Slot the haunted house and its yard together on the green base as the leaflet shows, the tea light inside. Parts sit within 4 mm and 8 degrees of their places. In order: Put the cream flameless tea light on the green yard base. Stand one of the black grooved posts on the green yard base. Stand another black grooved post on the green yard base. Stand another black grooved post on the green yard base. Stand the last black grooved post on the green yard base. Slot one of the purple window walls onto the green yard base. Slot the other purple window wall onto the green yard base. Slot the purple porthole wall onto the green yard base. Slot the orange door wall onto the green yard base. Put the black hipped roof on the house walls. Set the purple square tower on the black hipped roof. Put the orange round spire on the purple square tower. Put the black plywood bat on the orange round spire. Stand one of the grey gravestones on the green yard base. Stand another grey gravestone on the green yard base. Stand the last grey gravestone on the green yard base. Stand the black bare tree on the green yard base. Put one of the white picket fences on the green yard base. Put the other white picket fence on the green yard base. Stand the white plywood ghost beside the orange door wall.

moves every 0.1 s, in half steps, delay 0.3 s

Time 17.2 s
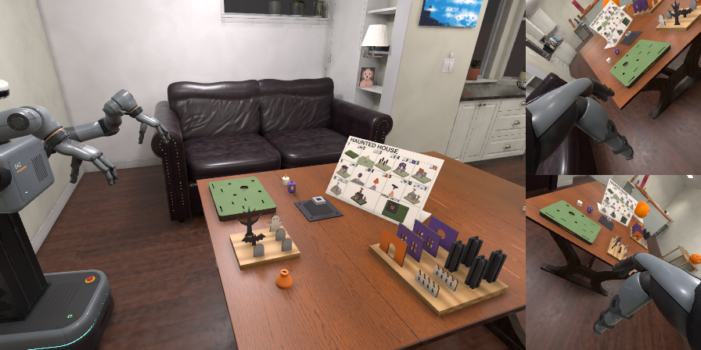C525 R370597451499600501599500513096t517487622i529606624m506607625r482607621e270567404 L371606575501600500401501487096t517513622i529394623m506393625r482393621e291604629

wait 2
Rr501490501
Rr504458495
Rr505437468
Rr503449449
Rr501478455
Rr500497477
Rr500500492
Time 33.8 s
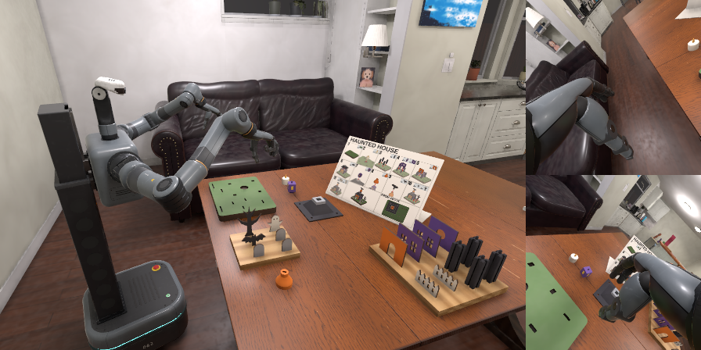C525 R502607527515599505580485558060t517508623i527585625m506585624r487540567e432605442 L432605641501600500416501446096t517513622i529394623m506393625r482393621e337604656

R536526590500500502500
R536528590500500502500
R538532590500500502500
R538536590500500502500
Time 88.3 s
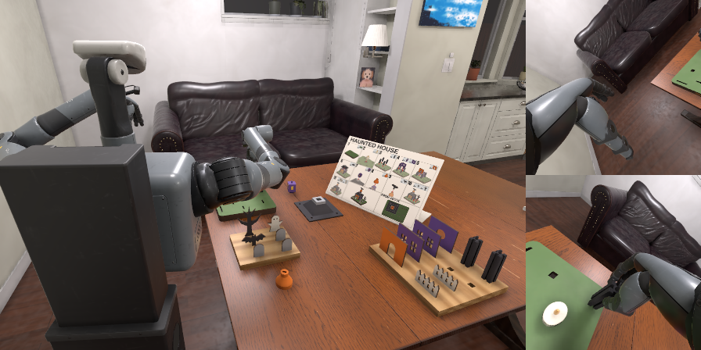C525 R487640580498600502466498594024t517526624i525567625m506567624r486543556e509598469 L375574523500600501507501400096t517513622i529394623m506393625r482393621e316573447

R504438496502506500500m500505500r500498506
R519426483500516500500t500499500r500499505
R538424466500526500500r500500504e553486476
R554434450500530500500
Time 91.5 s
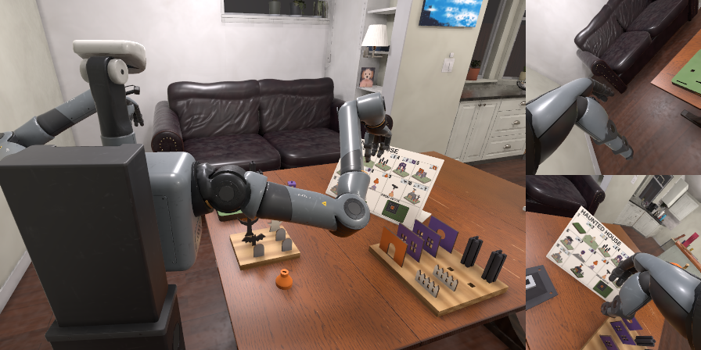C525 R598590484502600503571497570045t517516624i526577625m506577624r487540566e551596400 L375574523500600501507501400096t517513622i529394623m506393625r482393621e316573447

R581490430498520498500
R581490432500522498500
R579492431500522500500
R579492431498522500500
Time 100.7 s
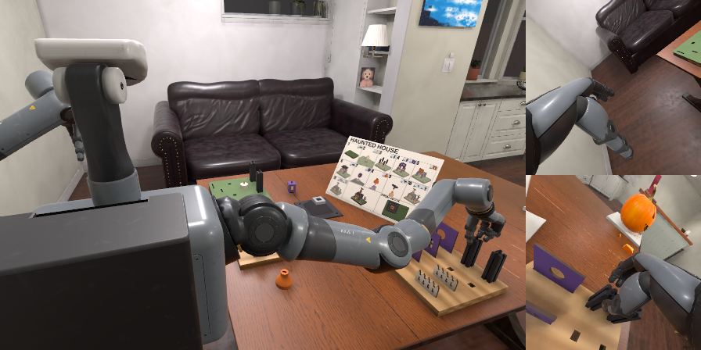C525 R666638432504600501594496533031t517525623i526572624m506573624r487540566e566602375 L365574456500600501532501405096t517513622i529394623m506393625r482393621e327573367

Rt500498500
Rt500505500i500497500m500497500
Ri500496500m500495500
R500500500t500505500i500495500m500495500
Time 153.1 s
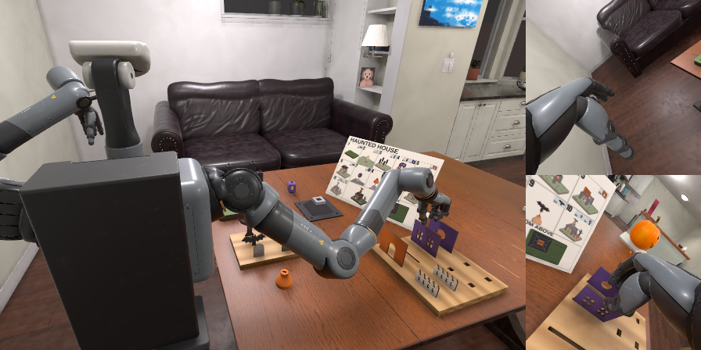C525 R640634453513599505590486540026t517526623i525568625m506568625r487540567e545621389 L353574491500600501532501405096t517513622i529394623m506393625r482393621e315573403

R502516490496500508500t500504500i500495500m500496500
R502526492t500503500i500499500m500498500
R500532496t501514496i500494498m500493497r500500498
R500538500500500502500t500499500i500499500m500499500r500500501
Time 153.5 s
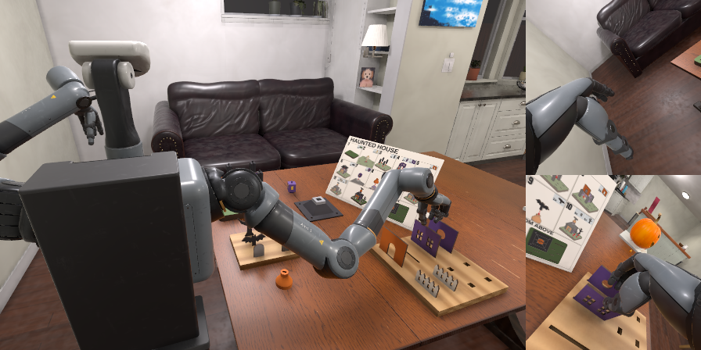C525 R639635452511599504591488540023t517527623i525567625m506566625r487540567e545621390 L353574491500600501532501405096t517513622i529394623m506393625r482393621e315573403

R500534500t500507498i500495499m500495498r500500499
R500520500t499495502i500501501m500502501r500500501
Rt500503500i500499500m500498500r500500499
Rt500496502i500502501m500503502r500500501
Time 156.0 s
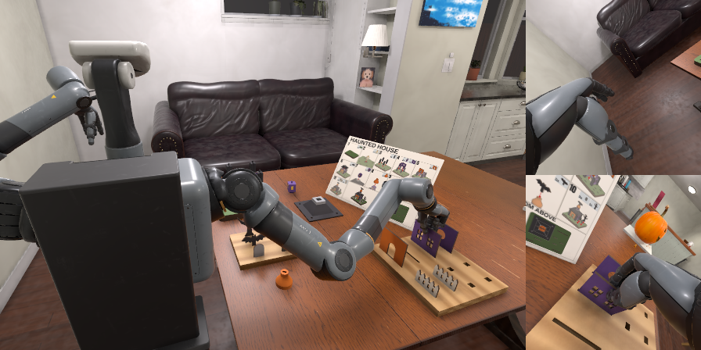C525 R639643452509600503591491540000t517540623i524556625m506554624r487541558e544623390 L353574491500600501532501405096t517513622i529394623m506393625r482393621e315573403

R463438524500480500500
R442444541500474500500e504490492
R427452555500472500500
R421462559498474502500
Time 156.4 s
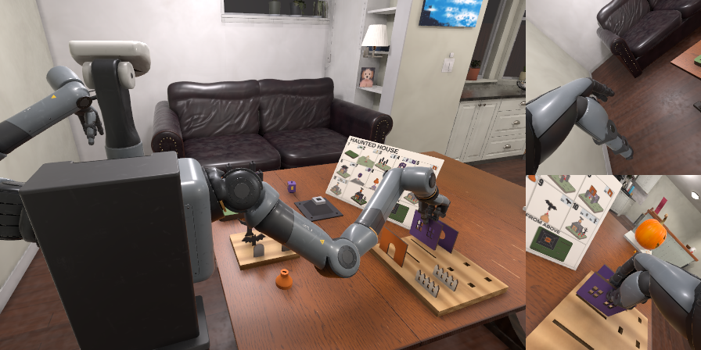C525 R637633453509600504588490546000t517540623i524556625m506554624r487542557e546620389 L353574491500600501532501405096t517513622i529394623m506393625r482393621e315573403

R417468562500478502500
R415470566500478502500
R413474568500478502500
R413476568500478502500
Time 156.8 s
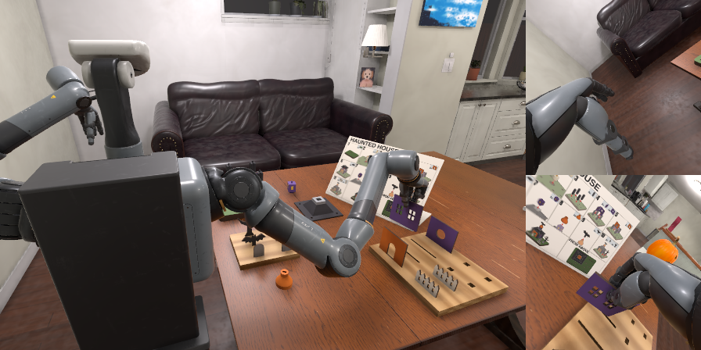C525 R622623465508600505578491562000t517540623i524556625m506554624r487542557e546619389 L353574491500600501532501405096t517513622i529394623m506393625r482393621e315573402

R413478568500478502500
R413480568500478502500
R413480564502480500500e505494524
R413480562502480500500
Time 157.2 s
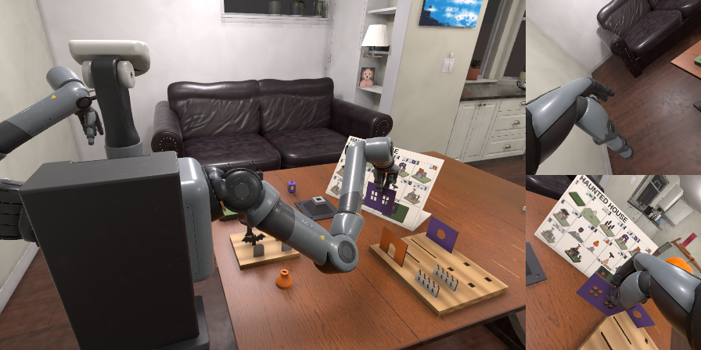C525 R603618480507600506567491574000t517540623i524556625m506554624r487542557e546620393 L353574491500600501532501405096t517513622i529394623m506393625r482393621e315573402

R411482562500480502500
R413484562500480502500
R413486564500480500500
R413486562500480500500
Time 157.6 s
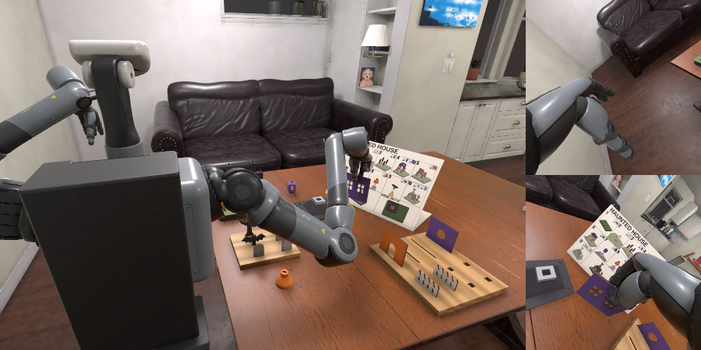C525 R585614494505600507555491583000t517540623i524556625m506554624r487542557e547619399 L353574491500600501532501405096t517513622i529394623m506393625r482393621e315573402

R413486562500480502500
R413486562502482502500
R413488562502482500500
R413488562500480500500e502476548
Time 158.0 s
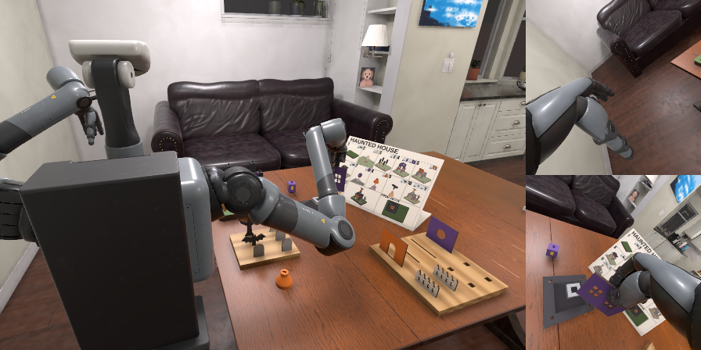C525 R566611508504600507542492590000t517540623i524556625m506554624r487542557e547617408 L353574491500600501532501405096t517513622i529394623m506393625r482393621e315573402

R413490562500480500500
R413488562502480502500
R413490562502482502500
R411490564500480502500
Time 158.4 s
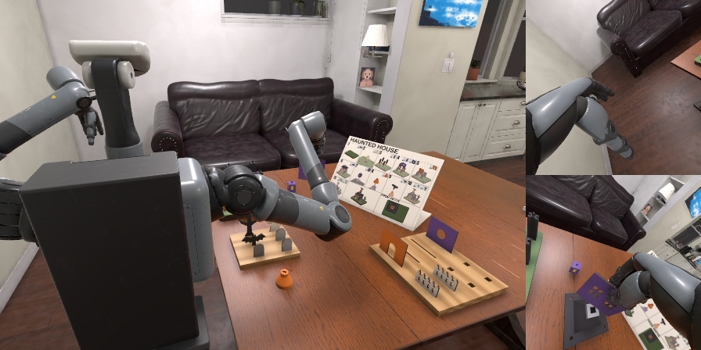C525 R547609521503600507529492595000t517540623i524556625m506554624r487542557e548613418 L353574491500600501532501405096t517513622i529394623m506393625r482393621e315573402

R413490564500480500500
R413492562502480500500
R413492562502480500500
R411492564502480502500
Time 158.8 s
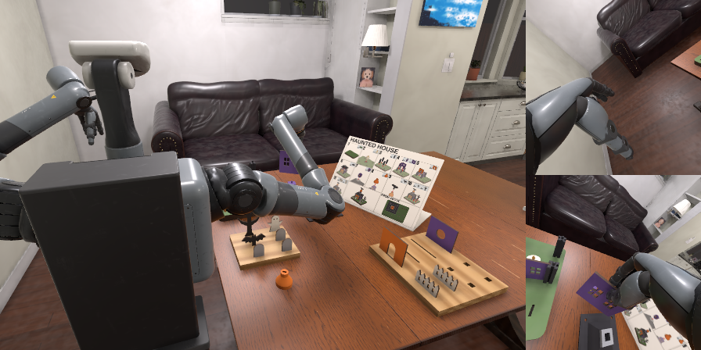C525 R528607535501600507515493599000t517540623i524556625m506554624r487542557e545607431 L353574491500600501532501405096t517513622i529394623m506393625r482393621e315573403

R413494564502480502500
R411496564502478502500
R409496564502478500500
R409494564502478500500t507532483i498480491r500501499
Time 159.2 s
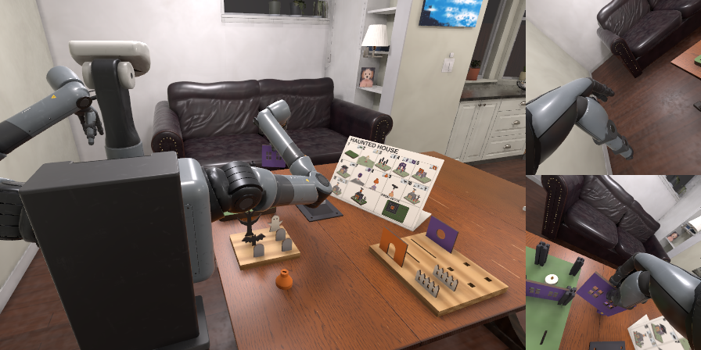C525 R509605549500600507501493600000t517540623i524556625m506554624r487542557e539602445 L353574491500600501532501405096t517513622i529394623m506393625r482393621e315573403

R413496562502476500500
R417498558502476502500
R424502553502476502500
R434506547502478500500
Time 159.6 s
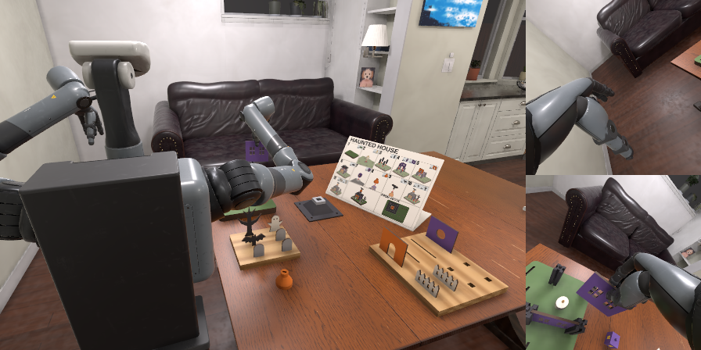C525 R490604563499600507484493599000t517540623i524556625m506554624r486543556e526598459 L353574491500600501532501405096t517513622i529394623m506393625r482393621e315573403

R452512534502480500500
R467518523502482500500
R483524511502488500500
R494524504
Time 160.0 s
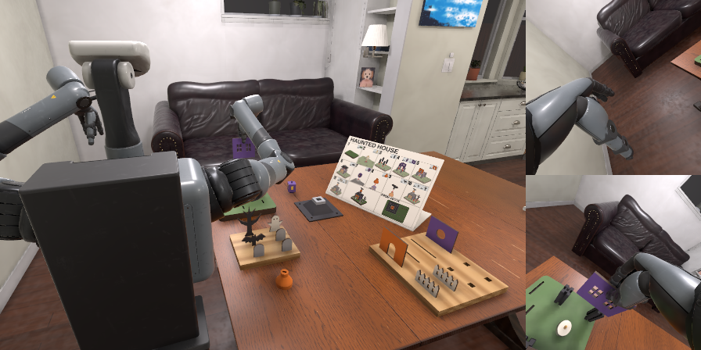C525 R475605574498600507468493594000t517540623i524556625m506554624r486543556e512593469 L353574491500600501532501405096t517513622i529394623m506393625r482393621e315573403

R500516500
hold
hold
R500498500
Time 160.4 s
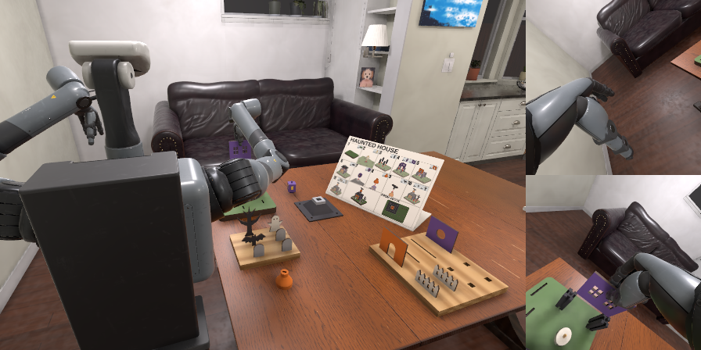C525 R472610576497600507461492592000t517540623i524556625m506554624r486543556e508593470 L353574491500600501532501405096t517513622i529394623m506393625r482393621e315573403

hold
R500504498500498502500
R502510496
R502512496500498502500
R502510496
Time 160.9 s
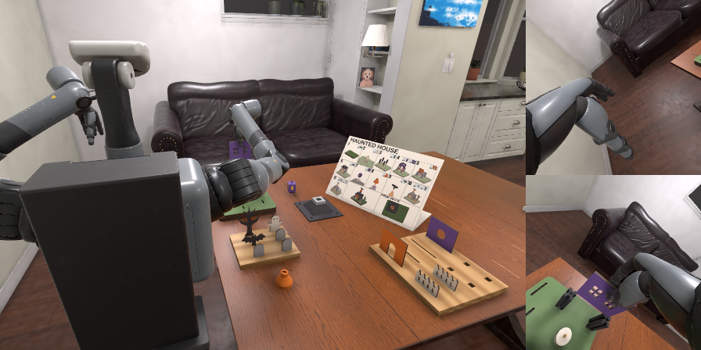C525 R472610576497600507461492592000t517540623i524556625m506554624r486543556e508594470 L353574491500600501532501405096t517513622i529394623m506393625r482393621e315573403

R502510498
R502508500
R500508500
R500508500
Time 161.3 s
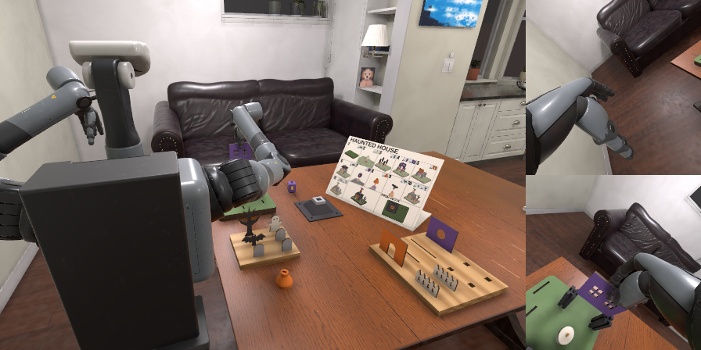C525 R473613575496600507460492591000t517540623i524556625m506554624r486543556e509595469 L353574491500600501532501405096t517513622i529394623m506393625r482393621e315573403

R500508500
R500508498
hold
R500502500
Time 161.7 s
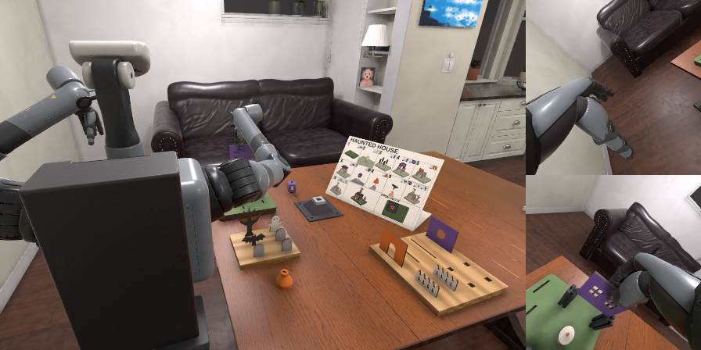C525 R473615575496600507460492591000t517540623i524556625m506554624r486543556e509596469 L353574491500600501532501405096t517513622i529394623m506393625r482393621e315573403

hold
hold
R500508500
R500518500
R500530500t505532484i498479490
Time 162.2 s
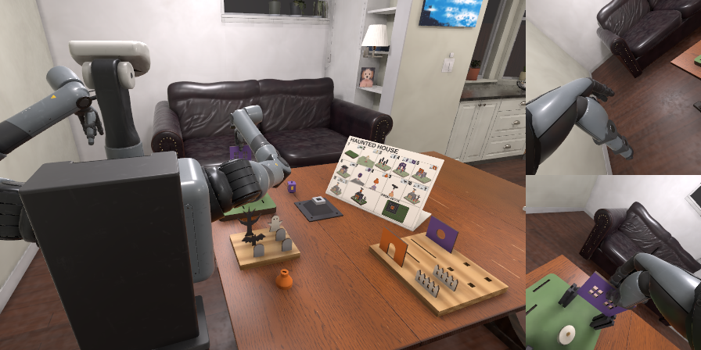C525 R473616575496600507460492591000t517540623i524556625m506554624r486543556e509597469 L353574491500600501532501405096t517513622i529394623m506393625r482393621e315573403

R500536500
R498542500
R500546500
R500548500
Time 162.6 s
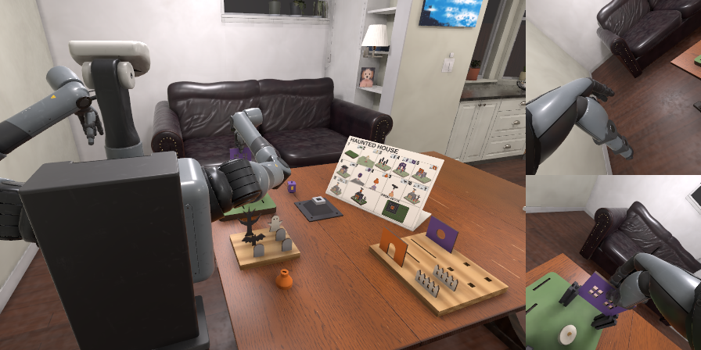C525 R473619575496600507460492591000t517540623i524555625m506554624r486543556e510598468 L353574491500600501532501405096t517513622i529394623m506393625r482393621e315573403

R500548500
R500544500
R500534500
R500528498
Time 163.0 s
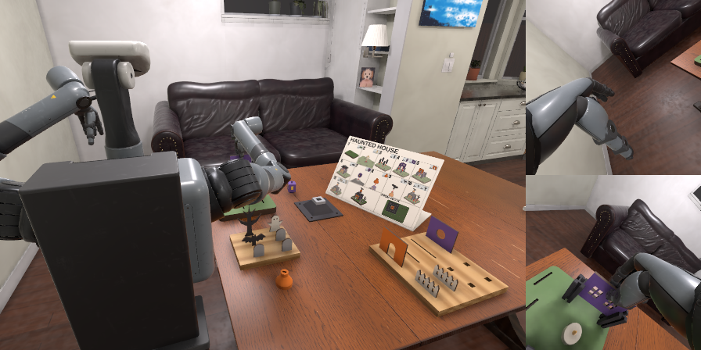C525 R473629575495600507460492591000t517540623i524555625m506554624r486543556e509602467 L353574491500600501532501405096t517513622i529394623m506393625r482393621e315573403

R500520500
R500514500
R500508500
hold
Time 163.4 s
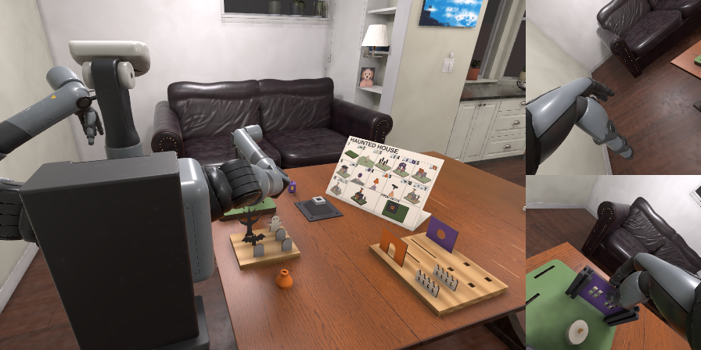C525 R473637575495600507460492591000t517540623i524555625m506554624r486543556e509605465 L353574491500600501532501405096t517513622i529394623m506393625r482393621e315573403

hold
Rt504525488i499484493m500488493
Rt501509497i500495498m500496498
R500498500t500499500i500501500m500501500
Rt500499500i500501500m500501500
R500498500t500499500i500501500m500502500
R500496500t500498500i500502500m500502500
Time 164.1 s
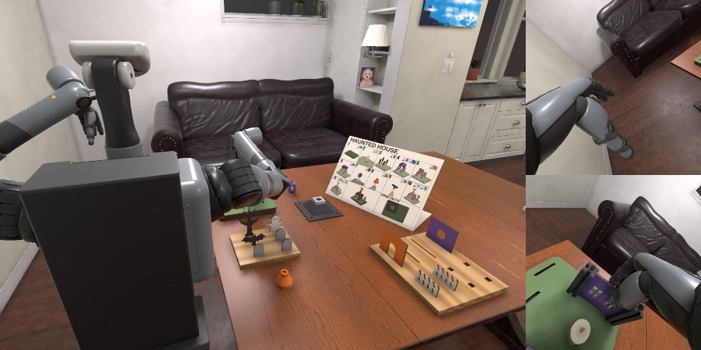C525 R473639575495600507460492591000t517539623i524555625m506554624r486543556e509606465 L353574491500600501532501405096t517513622i529394623m506393625r482393621e315573403

R500486500t500495500i501505500m500505500r500499502
R500474498t500489500i501510500m500510500r500499505
R502458498500502500500m500510500r500499505
R508444494500506500500r500499505
